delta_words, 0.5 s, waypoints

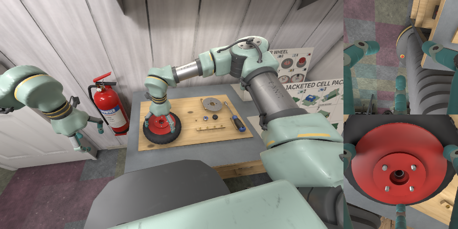R -49 480 363, 0 100 1, 96 0 27, 131, tips 0 -75 147, 62 36 148, -65 38 147. L -314 406 228, 0 100 1, 70 0 71, 70, tips 0 43 147, 37 -21 147, -37 -21 147. Base. Head -13 49. Camera 555, 0 76 65, 100 0 0

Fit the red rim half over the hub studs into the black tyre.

R right 1 down 1 tipaway 0 open 10t500494500i505503500m495503500 L right 0 open 1i500500500m500500500 B500500500
